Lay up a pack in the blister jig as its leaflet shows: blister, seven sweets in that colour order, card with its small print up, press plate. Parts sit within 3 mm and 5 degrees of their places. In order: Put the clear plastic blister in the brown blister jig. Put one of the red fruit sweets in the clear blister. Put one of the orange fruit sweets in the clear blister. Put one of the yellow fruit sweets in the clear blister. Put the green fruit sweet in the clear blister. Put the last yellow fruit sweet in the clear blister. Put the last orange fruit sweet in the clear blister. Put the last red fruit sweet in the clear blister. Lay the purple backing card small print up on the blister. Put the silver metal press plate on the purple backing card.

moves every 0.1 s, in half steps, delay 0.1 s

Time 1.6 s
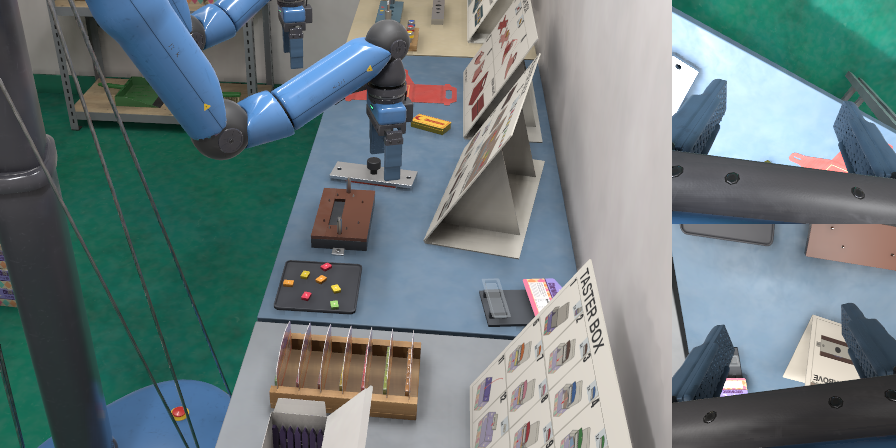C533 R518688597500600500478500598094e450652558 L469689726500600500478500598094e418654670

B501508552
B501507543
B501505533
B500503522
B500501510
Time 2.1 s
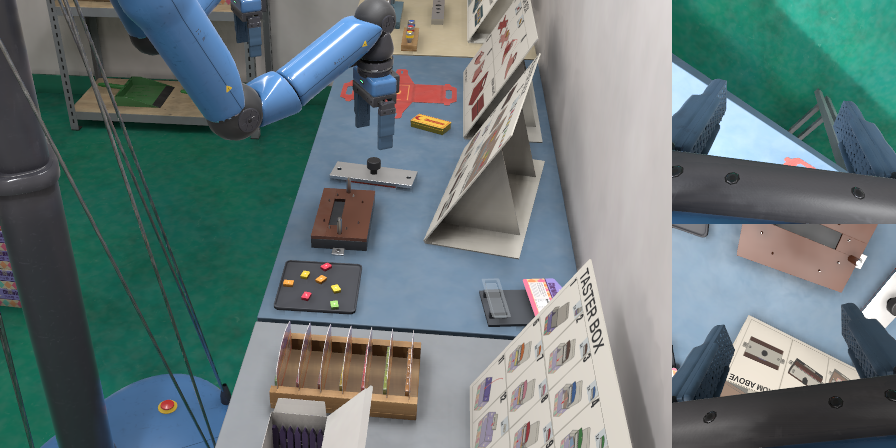C533 R514688623500600500462500592094e454652575 L444688742500600500462500592094e402654679

hold
hold
hold
hold
hold
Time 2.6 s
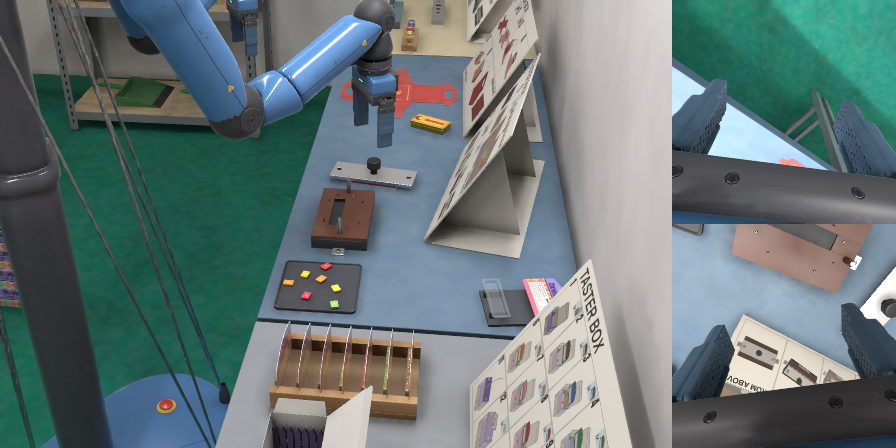C533 R514688624500600500461500592094e454652576 L442688742500600500461500592094e400654679

hold
R500506500e500506500 L500506500e500506500
R499520498e500520500 L499520498e500520500
R500536497e500534500 L500534497e500534500
R500546500e499542498 L500546500e499542498
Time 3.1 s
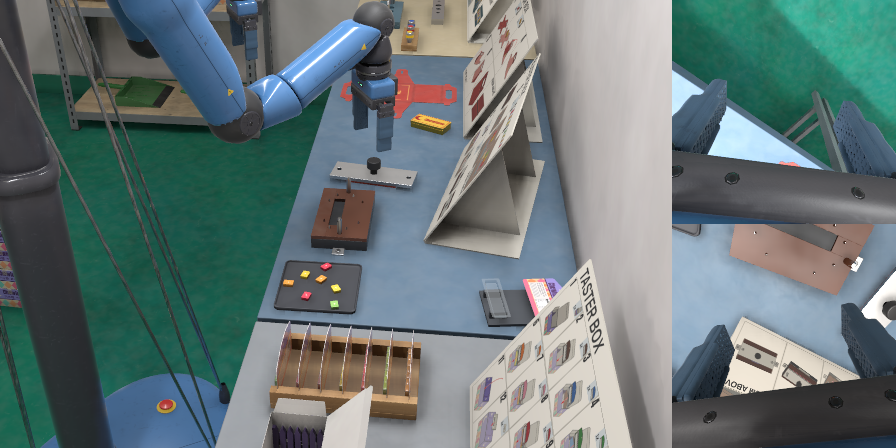C533 R514692624500600500461500592094e454654576 L442692742500600500461500592094e400656679

R501550502e499542498 L501552502e499542498
R500544500e500540500 L500544500e499540498
R500538500e500540500 L500538500e500540500
R500538500e500540500 L500538500e500540500
R500538500e500540500 L500536500e500540500
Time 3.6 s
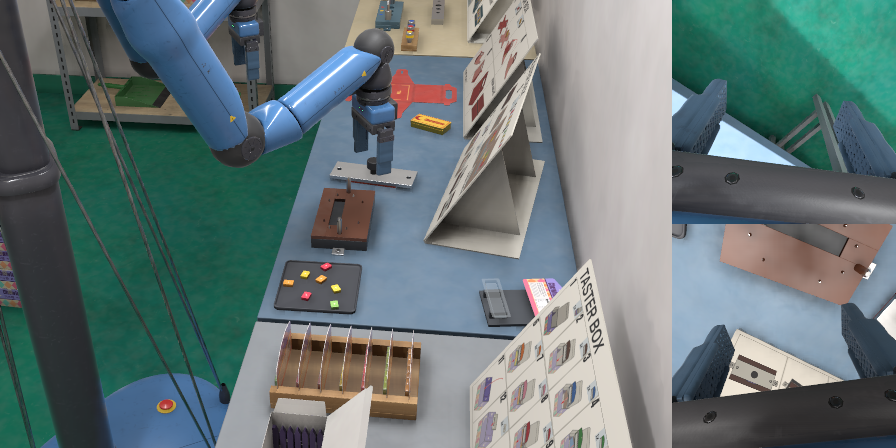C533 R514704624500600500461500592094e454665576 L442705743500600500461500592094e400667679

R500534500e500540500 L500532500e501540502
R500524500e501538502 L500524500e502538503
hold
hold
hold
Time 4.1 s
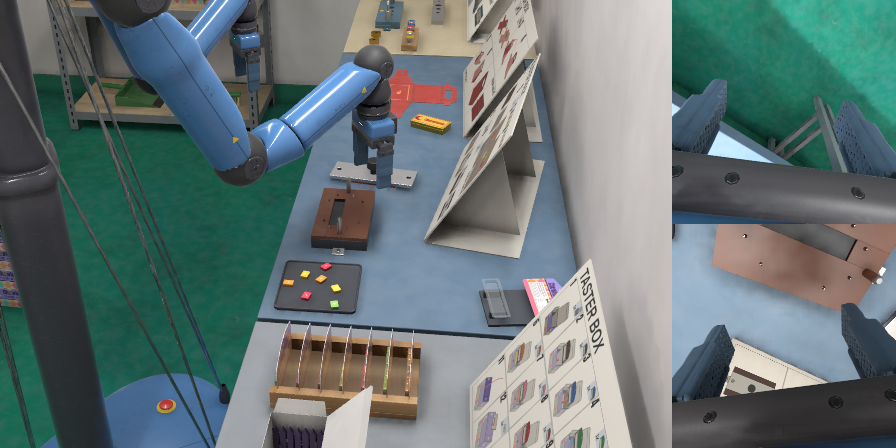C533 R514711624500600500461500592094e454675576 L443711743500600500461500592094e401677679

hold
L499502498
R502500499500502500500
R509498499500508500500
R518502497500516500496
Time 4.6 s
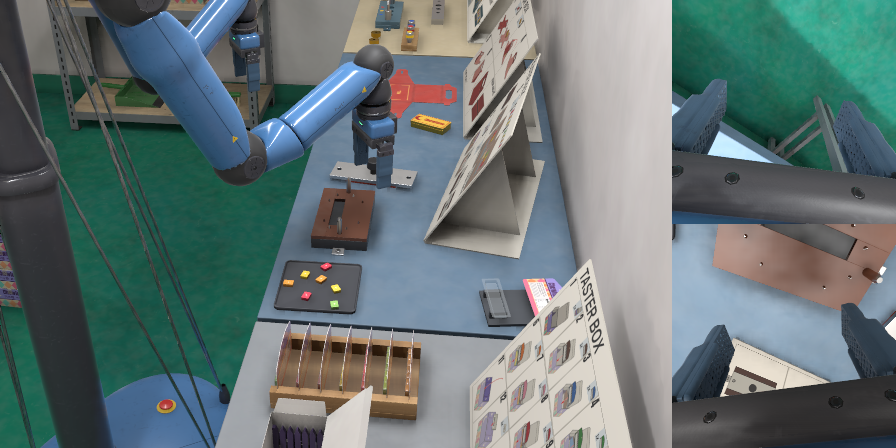C533 R515711624500600500462500593094e454674576 L442711742500600500461500592094e400677679

R524522493500526500500
R531540488500534500491
R533544482500536500500
R534536472500534500495
R530516459500534500500
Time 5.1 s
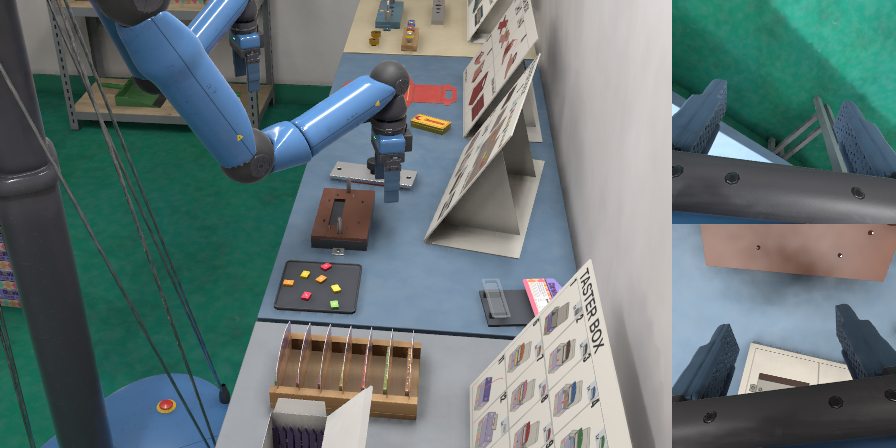C533 R522719620499600500489500599080e458673576 L442711743500600500461500592094e400677679

R527494452500536497495
R524486447500536497500
R524486444500536500495
R527492445500536500500
R528496446500534500495
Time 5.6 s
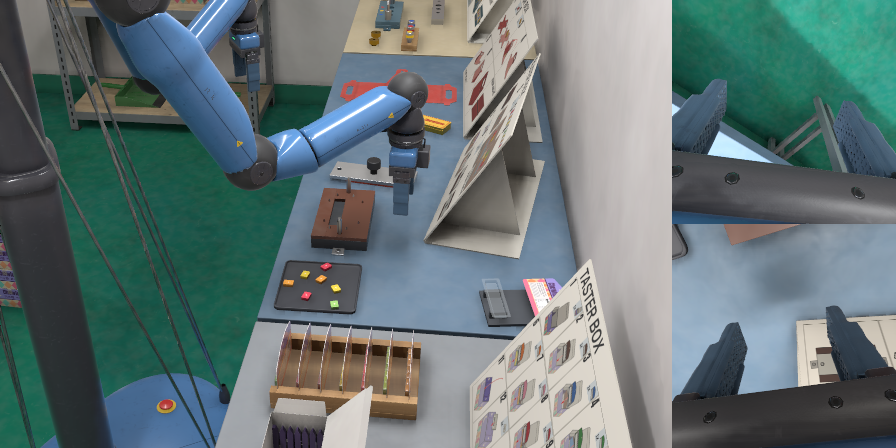C533 R530717606500600500524500597070e460674571 L442711742500600500461500592094e400677679

R528498446498534501500
R530496445498536501495
R530496445500536500500
R530496445499534498495
R531498447499534498500
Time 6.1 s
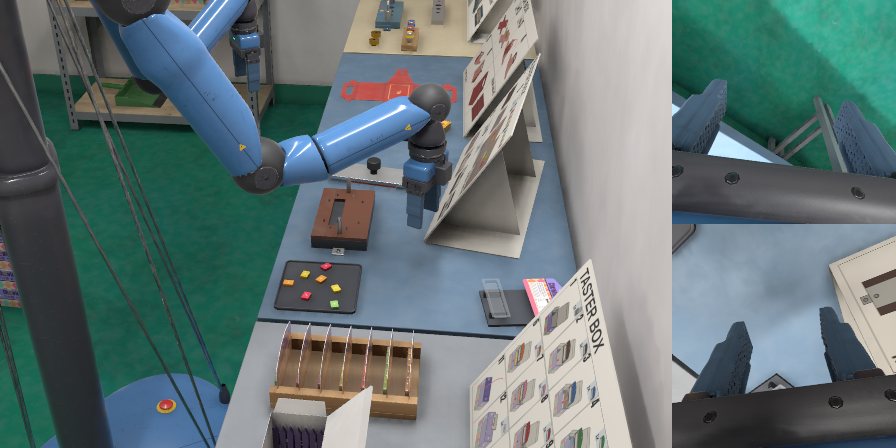C533 R538717591500600500555500583055e463673566 L442711743500600500461500592094e400677679

R533502450500536500495
R537504452500536500500
R540504453500534500496
R537504452500534500500
R538506454499536498500
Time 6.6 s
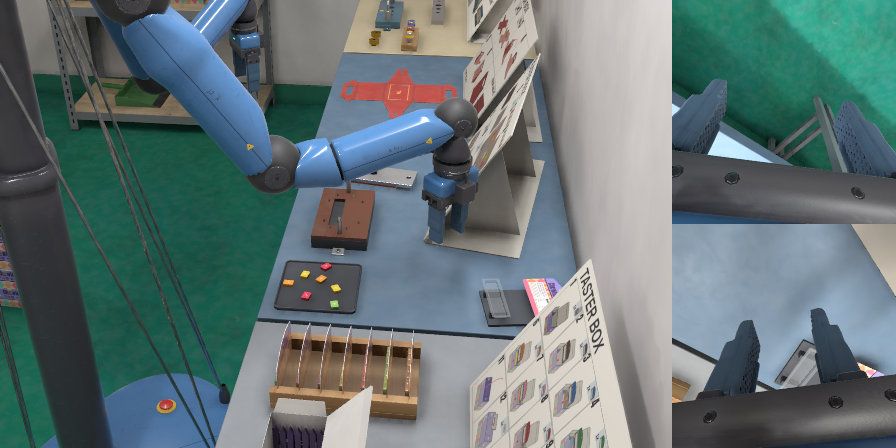C533 R548718577499600500580500560046e470670562 L442711743500600500461500592094e400677679

R540508453499536498500
R541508454500536500500
R540508455500534500500
R540510455499534498500
R538512454499536498500
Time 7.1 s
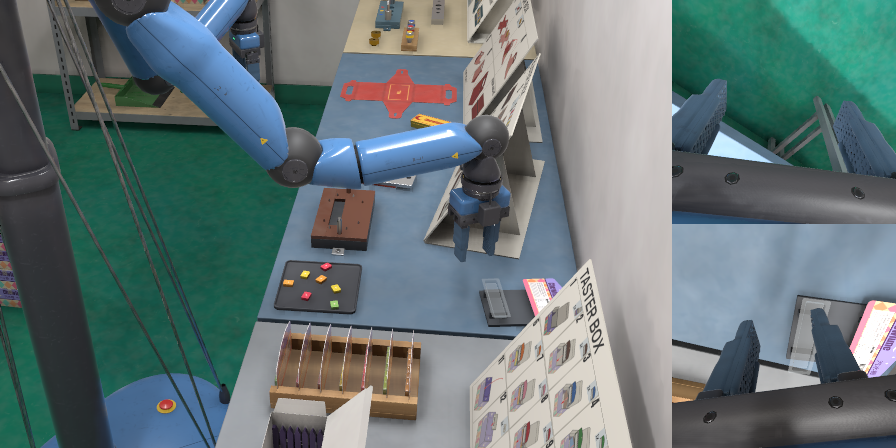C533 R559720564499600500595501530046e479665557 L442711742500600500461500592094e400677679

R536516458500534500500
R529522465500530500500
R518526477499526498500
R509520489499514498500
R502510499
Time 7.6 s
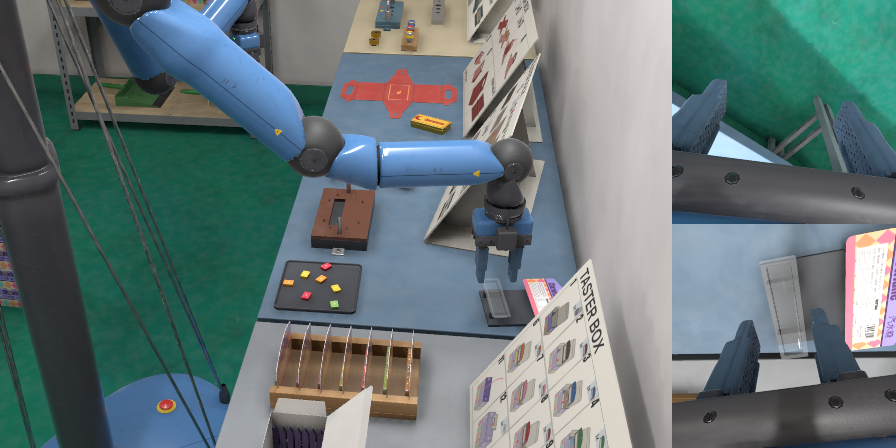C533 R566726555499600500600501502046e487658554 L442711742500600500461500592094e400677679

hold
hold
hold
hold
R501516494500500500495
R502530489
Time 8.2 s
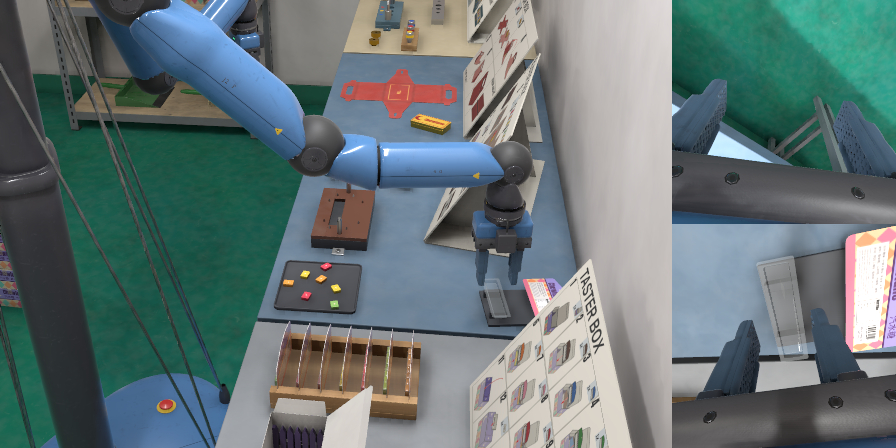C533 R567727555500600500600500502046e487657554 L442711742500600500461500592094e400677679

R501526492
R502518496
R500516500
R498516501
R500512500
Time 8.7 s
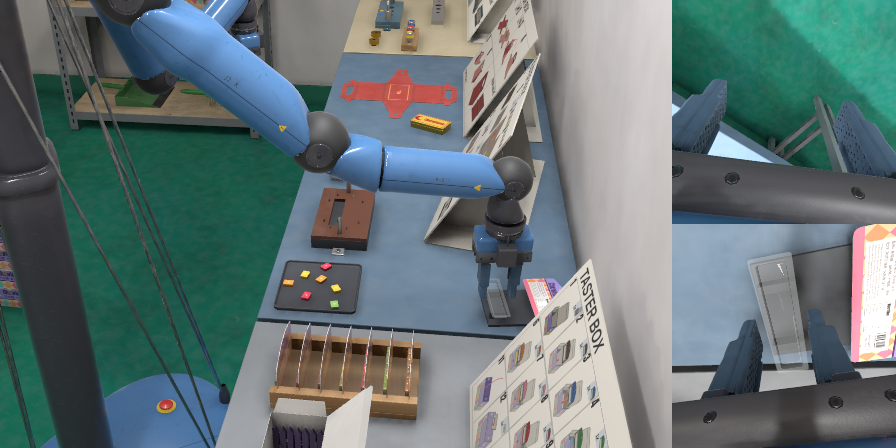C533 R567733554500600500600500502041e489655553 L442711742500600500461500592094e400677679

R500506500
R500502500
hold
R499500498500500500488
hold
hold
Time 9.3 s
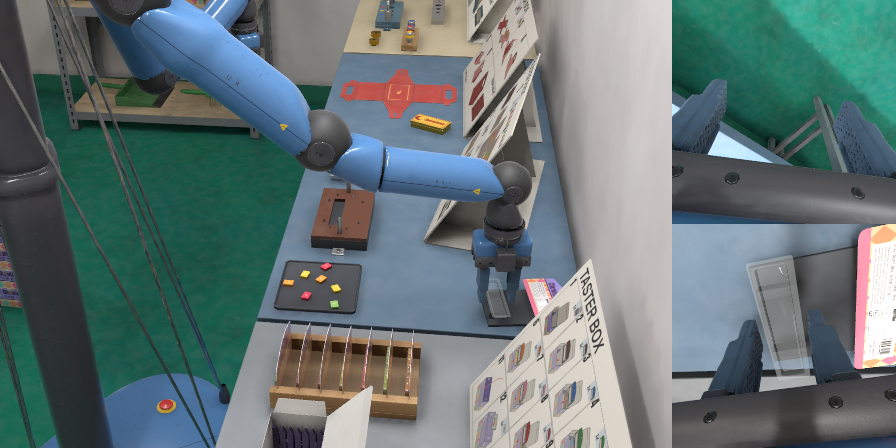C533 R567735554500600500600500502041e490655553 L442711742500600500461500592094e400677679

hold
hold
hold
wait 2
R493476507
R484456519500502500500
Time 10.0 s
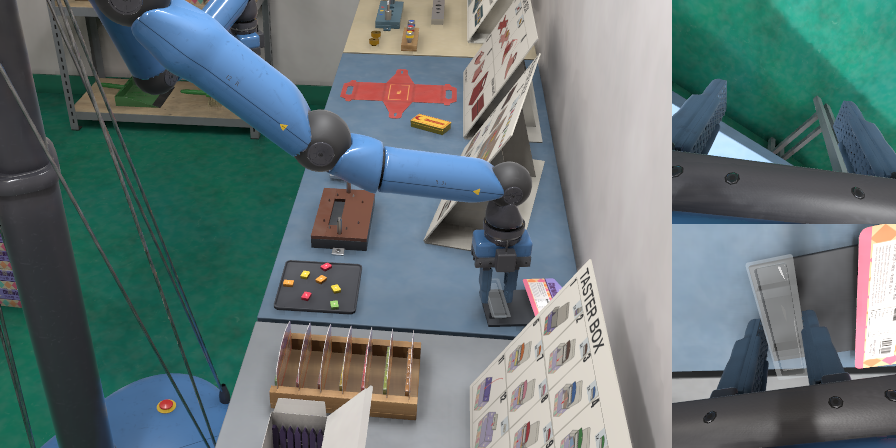C533 R567735554500600500600500502032e490655553 L442711742500600500461500592094e400677679

R459460543500504500500
R435474567500504500500
R422482577500504500500
R423486578501504502500
R423490578501504502500
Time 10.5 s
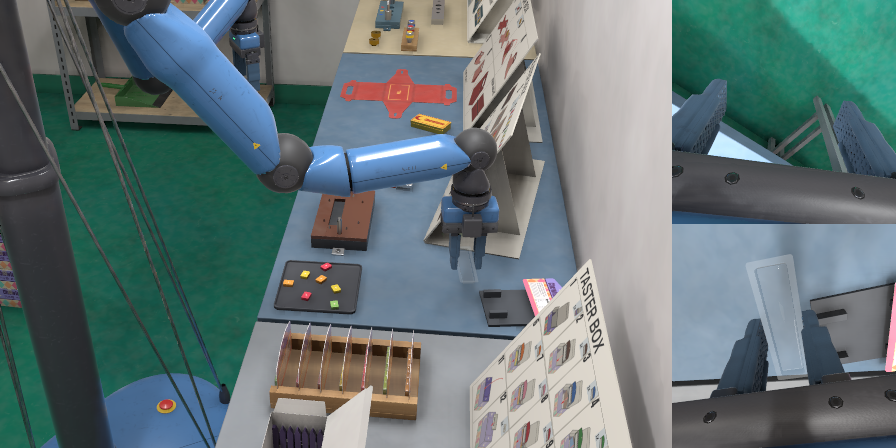C533 R552726569501600500600499498032e475667558 L442711743500600500461500592094e400677679

R423492578501504502500
R423492578501504502500
R423492578500506500500
R423492578
R423492578501504502500
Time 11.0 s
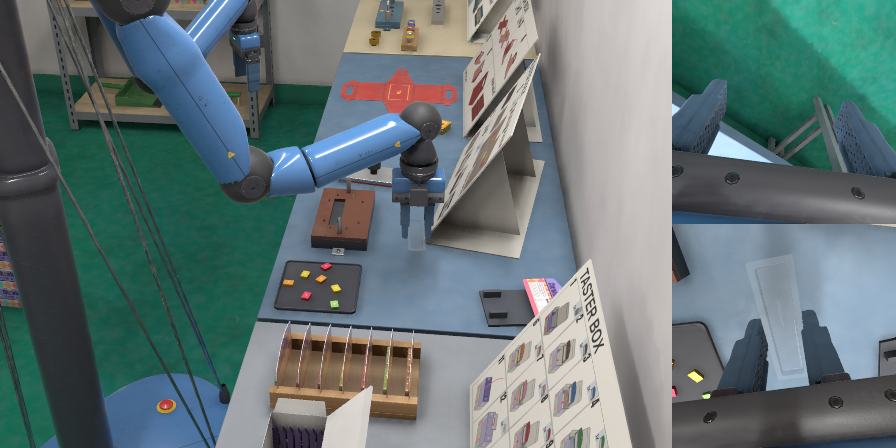C533 R532723591501600500600499494032e458676563 L442711742500600500461500592094e400677679

R423494578501506502500
R423494578
R424496577501504502500
R424498577501504502500
R424502577501504502500
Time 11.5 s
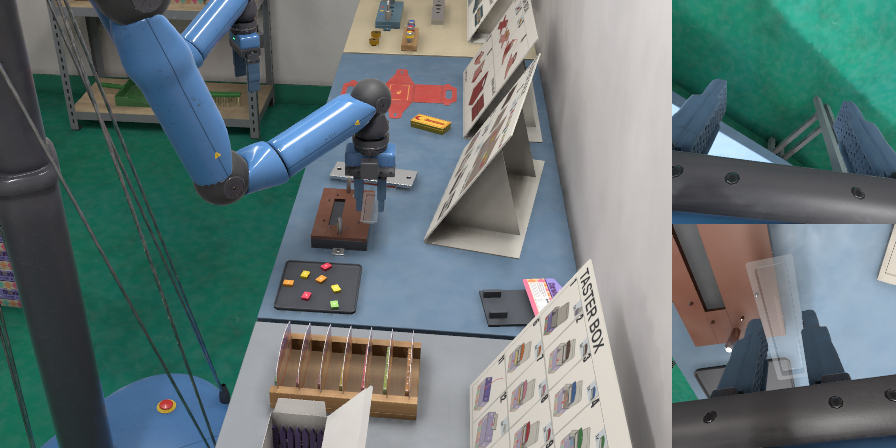C533 R511722613500600500599500490032e447679567 L442711742500600500461500592094e400677679

R428510572501504502500
R446522552500504500500
R466530531
R485524513501502502500
R497512502
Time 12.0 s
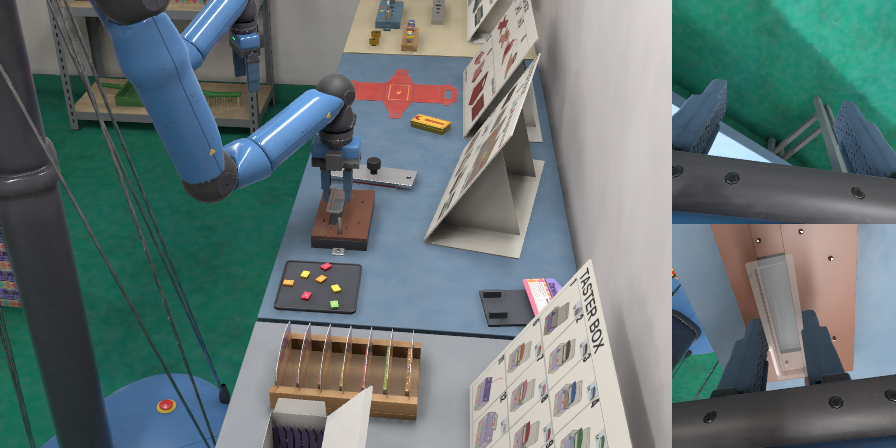C533 R496727627500600499599499487032e442679570 L442711743500600500461500592094e400677679

R500504500
hold
hold
R500510500505498507500
R501520502508498514500
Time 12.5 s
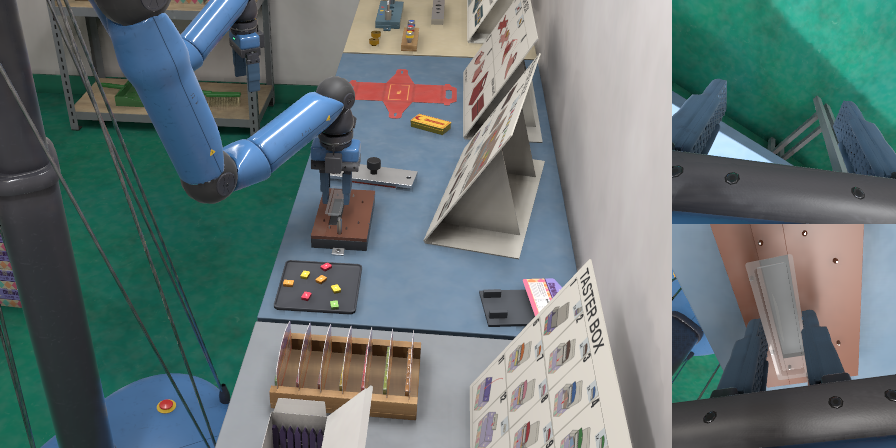C533 R496728627499600500599501486032e442679570 L442711743500600500461500592094e400677679

R503520500506500513500
R502514499505500507500
R500510497
hold
R500502497
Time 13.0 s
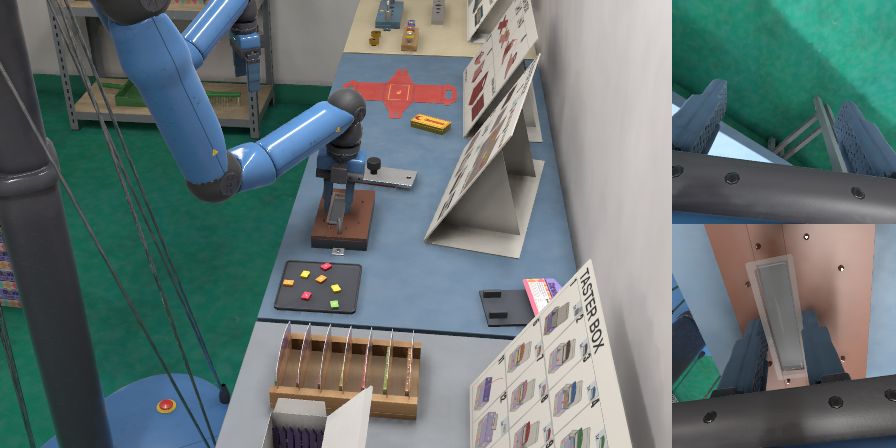C533 R497732627492600505599509487032e443679570 L443711742500600500461500592094e400677679

hold
R500502497498500497500
R502504499495500493500
R500504500495500493500
R500504500497500492500
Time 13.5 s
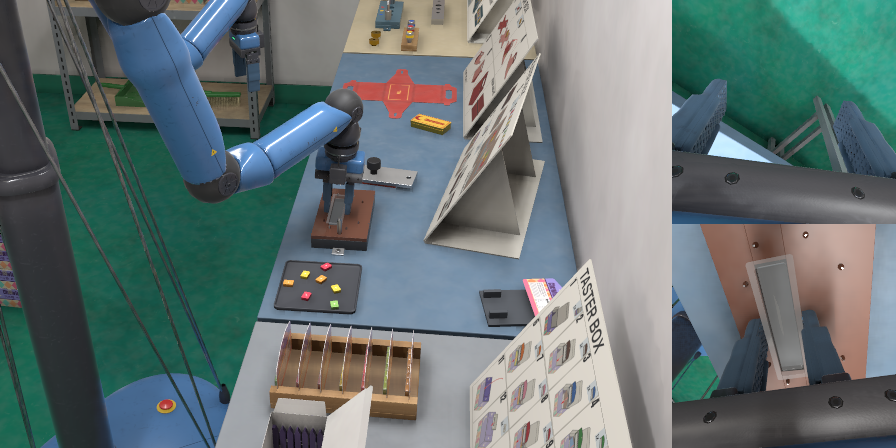C533 R497733627495600503599506487032e443679570 L442711743500600500461500592094e400677679

R500504500497500492500
R500502500495500493500
R500502500498500497500
hold
hold
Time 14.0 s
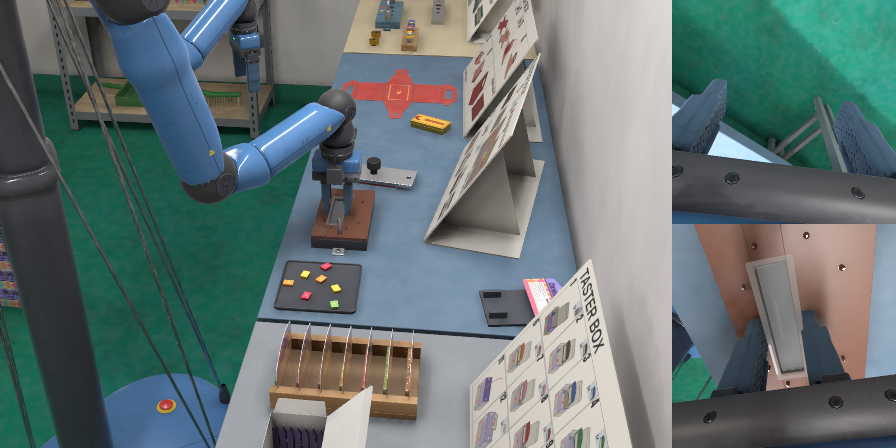C533 R497734627500600500599500487032e441679570 L442711743500600500461500592094e400677679

R500500500500500500506
hold
hold
hold
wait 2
R505482489500492500500
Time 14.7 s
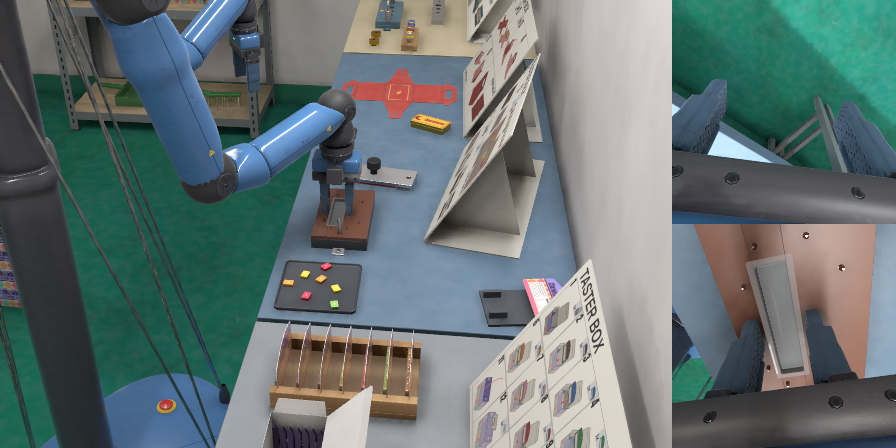C533 R497734627500600500599500487038e441679570 L442711742500600500461500592094e400677679

R510464479500484500500
R518462463500476500500
R523468450500470500497
R525474441500466500500
R523478438500466500500
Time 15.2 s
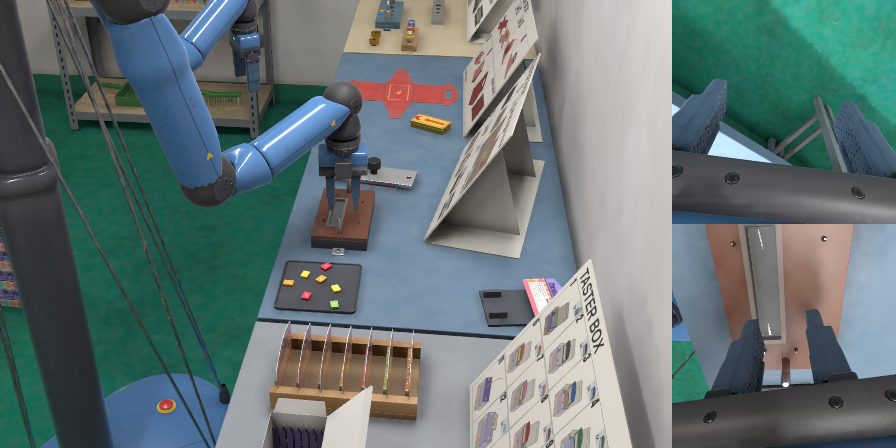C533 R500726620500600500600500504038e441680567 L442711743500600500461500592094e400677679

R519480436498466501500
R511484436497466500500
R497490436499466498497
R481494438500466500495
R470500440500466500500
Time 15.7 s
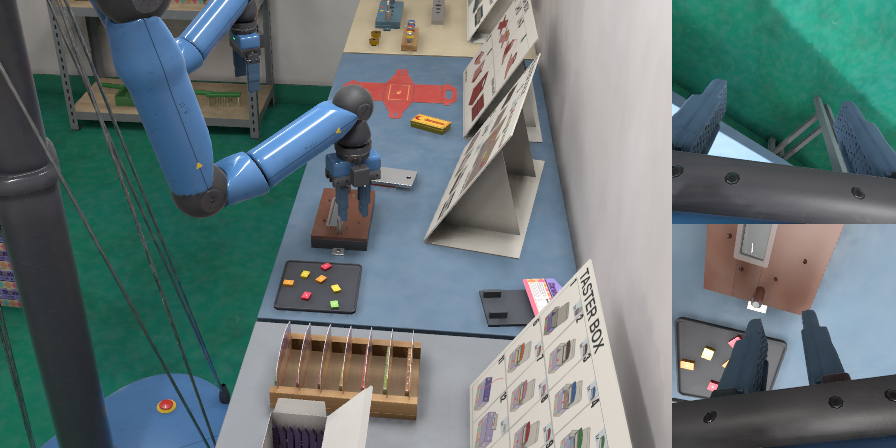C533 R504722602500600500593500537032e438681560 L442711743500600500461500592094e400677679

R466506441497466500500
R466510441497466500500
R469512438500466500496
R468512440500466500500
R467514442498466501500
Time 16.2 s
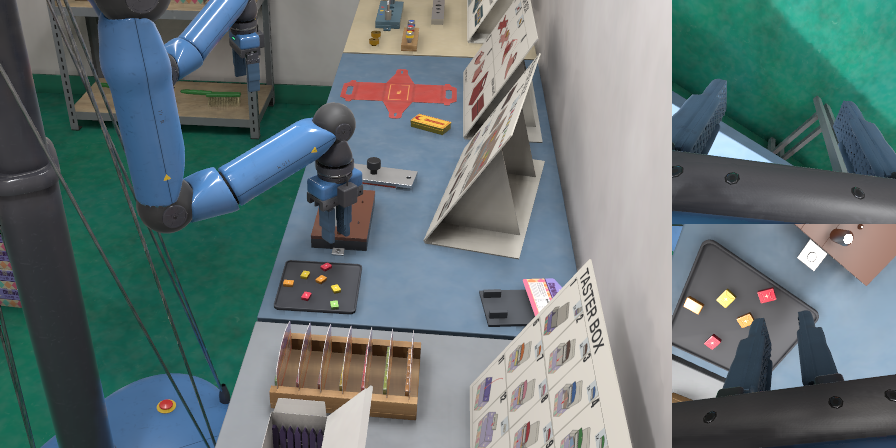C533 R495723585500600500576500565026e424683552 L442711742500600500461500592094e400677679

R466514441498466501500
R464516442500466500500
R466518444500466500500
R468522447497466500500
R476526458499470498500
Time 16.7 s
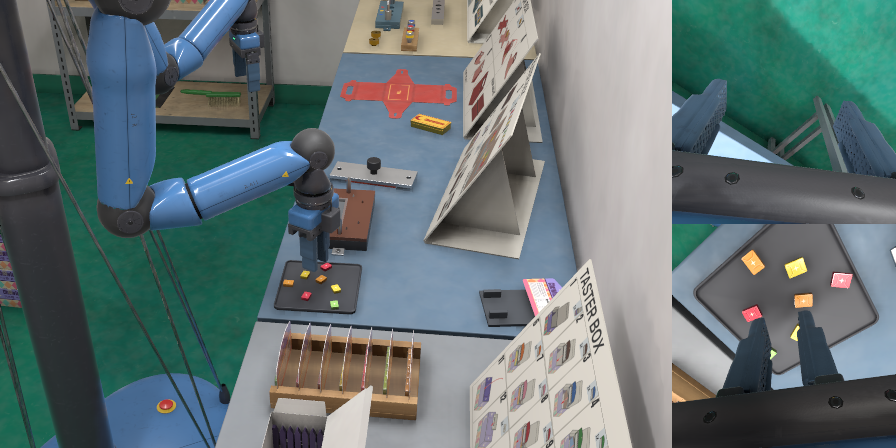C533 R485728569500600501551500586026e409682548 L442711742500600500461500592094e400677679

R483530473500476500500
R492524486498486501500
R499512496
hold
hold
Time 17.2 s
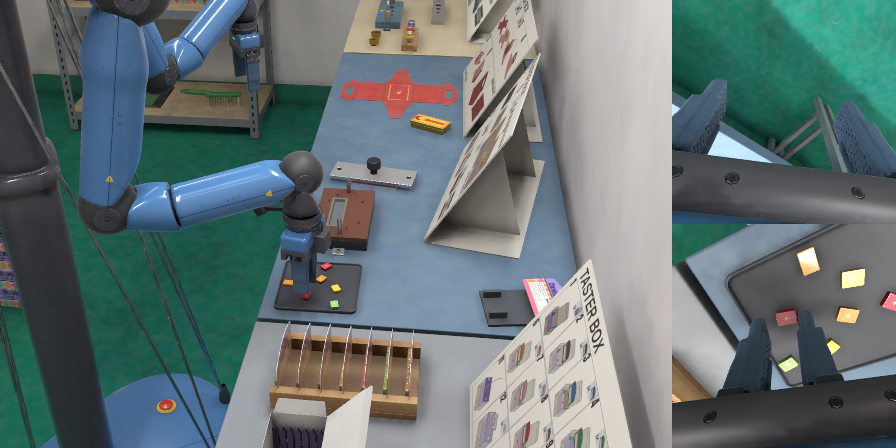C533 R481734563500600500534500594026e403680548 L442711742500600500461500592094e400677679

hold
R501514502
R502526503
R501524502
R500516500
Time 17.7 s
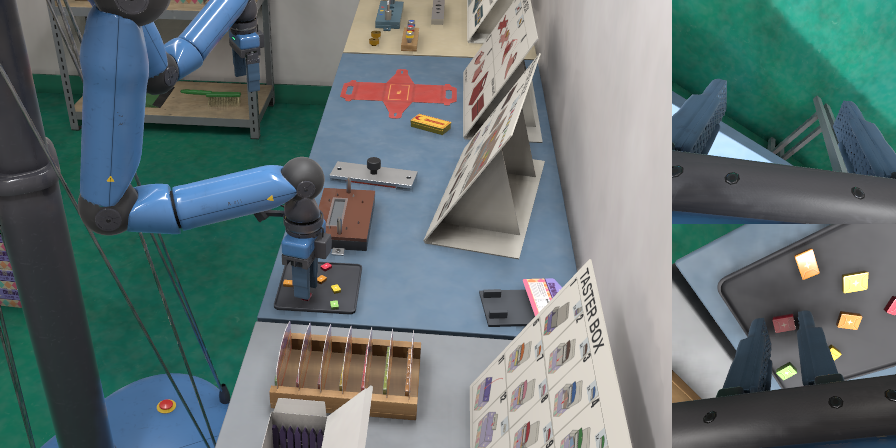C533 R482738563500600500534501594026e403680548 L442711742500600500461500592094e400677679

R500510500
R500506500
hold
hold
R500500500500500500489
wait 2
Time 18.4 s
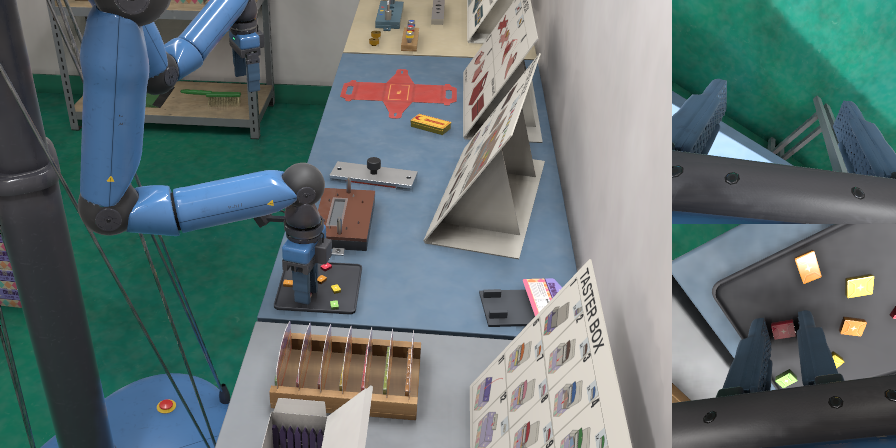C533 R482740563500600500535500594026e403680548 L442711742500600500461500592094e400677679

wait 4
R500498500500500500497
hold
R500500500
hold
R500496500500502500500
R502478506500508500500
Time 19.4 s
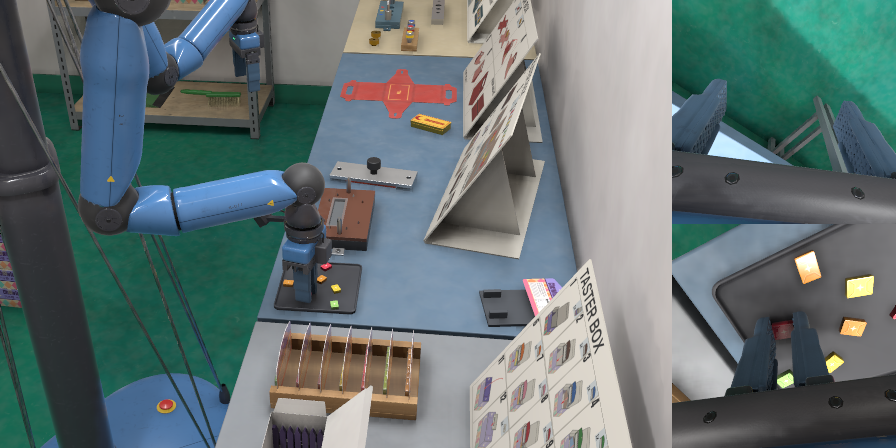C533 R482740563500600500535500594018e403680548 L442711742500600500461500592094e400677679

R506462515500514500500
R511460536500524500500
R514466556500532500500
R517472566500534500500
R519474570502534499500
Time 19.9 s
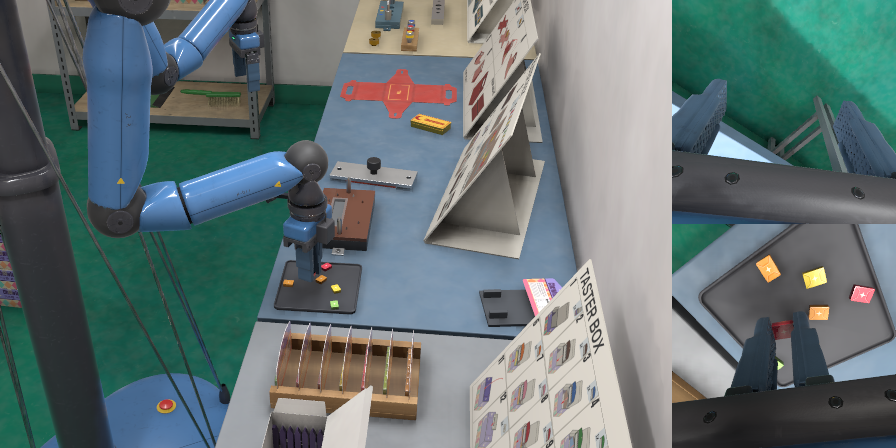C533 R484731571500600499551501586018e408681547 L442711742500600500461500592094e400677679

R521478568503534500500
R521480568501534502500
R522480570500534500500
R524480569500534500500
R525482568503534500500
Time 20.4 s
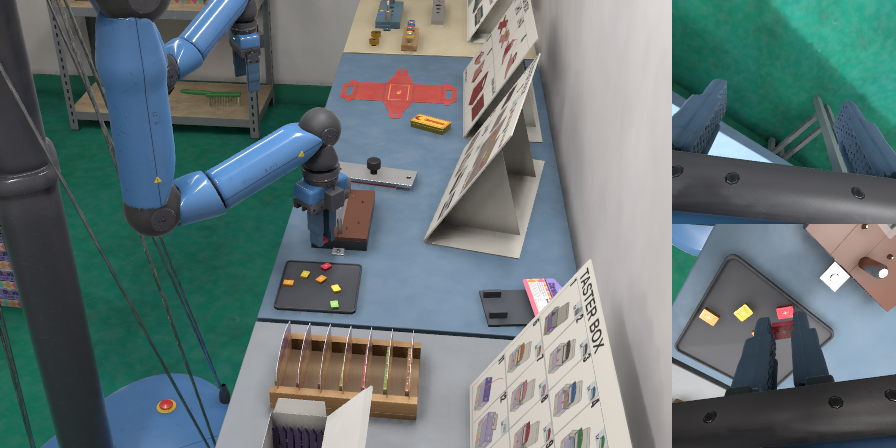C533 R490725590500600499576500565018e422683551 L442711742500600500461500592094e400677679

R525486568503536500500
R528490568500536500500
R528496568500534500500
R524502569502534499500
R518508571502534499500
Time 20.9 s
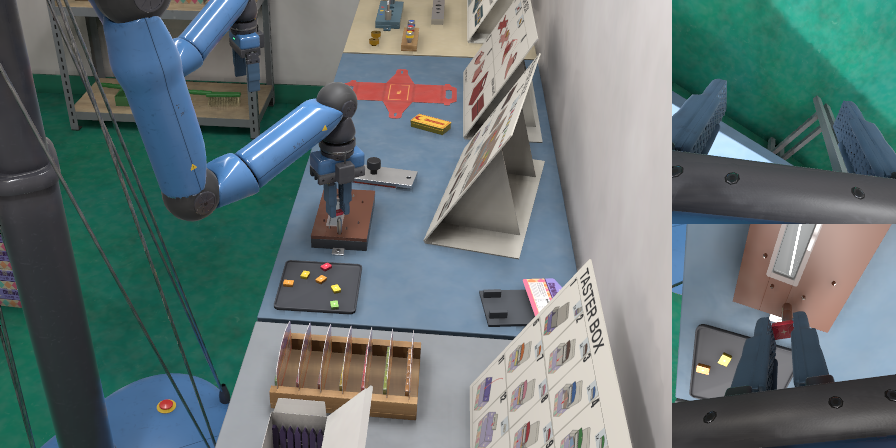C533 R498722609500600499593501536018e436682561 L442711742500600500461500592094e400677679

R509512572500534500500
R501512572500534500500
R494514572502534499500
R489516568502534499500
R489522554502530499500
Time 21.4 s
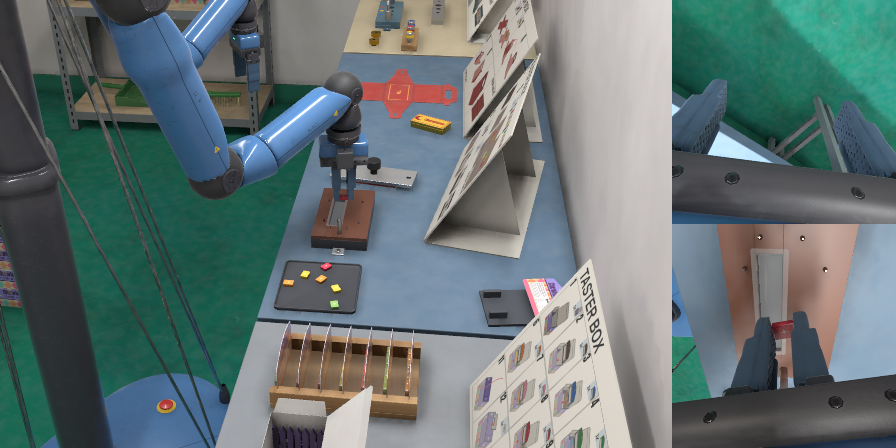C533 R500726629500600499600500504018e444678573 L442711743500600500461500592094e400677679

R494524536502522499500
R495518518503512500500
R499508506
R499504498500500500500
hold
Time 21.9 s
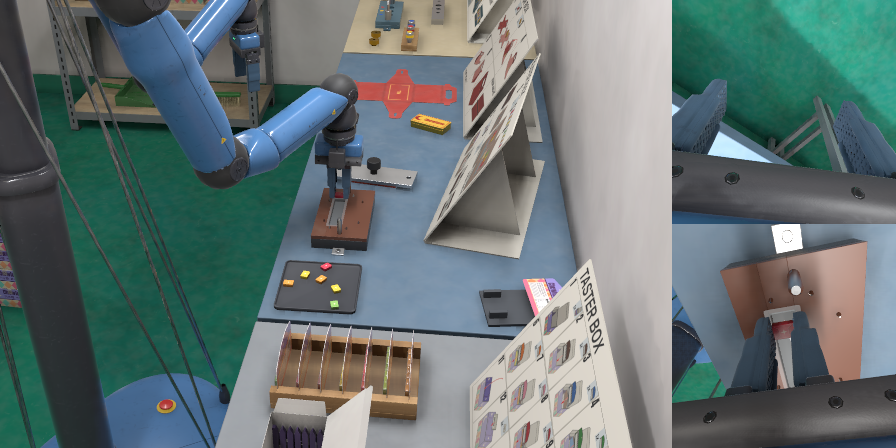C533 R498731638500600500599500487018e446677577 L442711743500600500461500592094e400677679

hold
hold
R500506500
R500512500
R500512500
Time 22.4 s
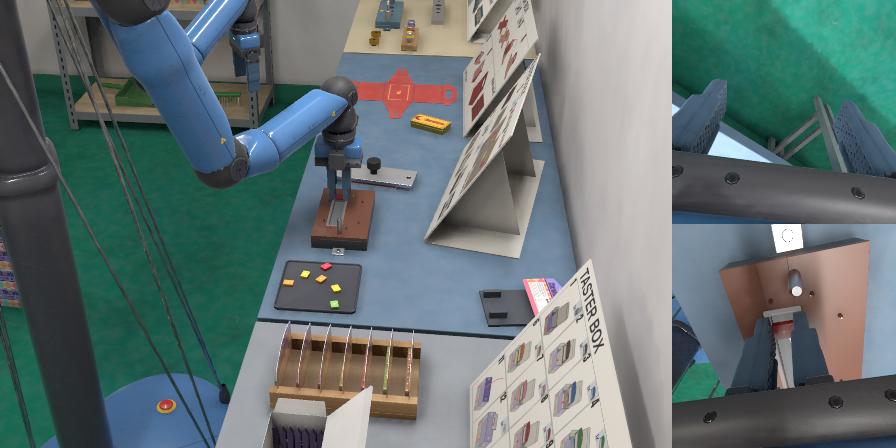C533 R498732638500600500599500487018e446677577 L442711743500600500461500592094e400677679

R501508502
R501504502
R501500502500498500503
hold
hold
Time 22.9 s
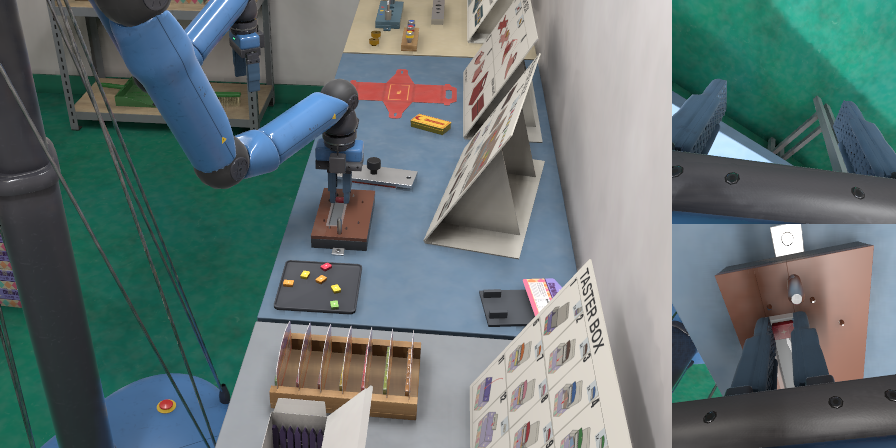C533 R498734638500600500599500488018e446676578 L442711743500600500461500592094e400677679

hold
hold
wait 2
R500480490
R503464473
R509464443
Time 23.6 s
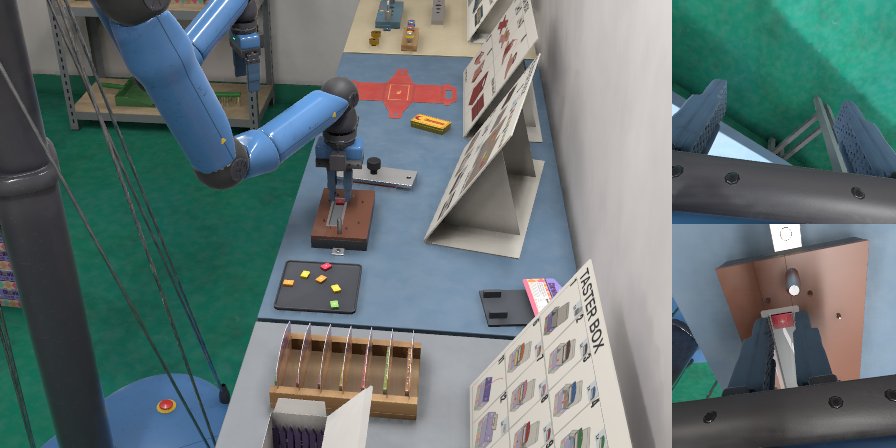C533 R498731637500600500599500488021e446677577 L442711743500600500461500592094e400677679

R513472413500502500503
R505480402
R492484398
R476486400
R464490406
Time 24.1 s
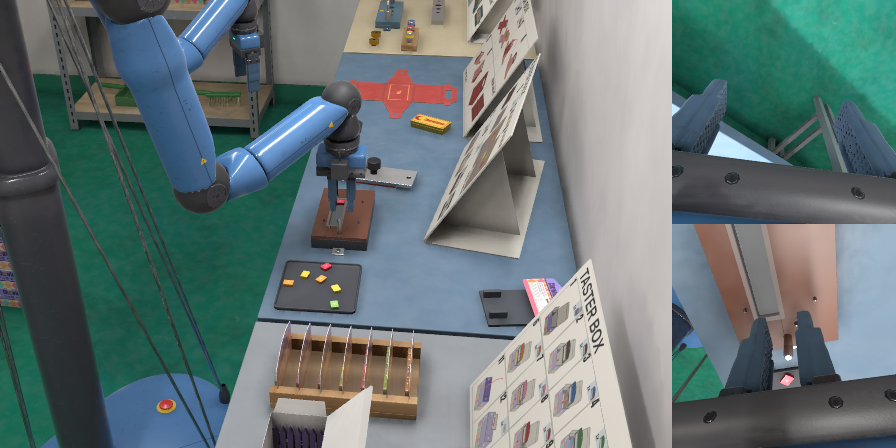C533 R498724612500600500599500487024e439681564 L442711742500600500461500592094e400677679

R453500411
R444508412
R442514414
R442518416498502501503
R442522421
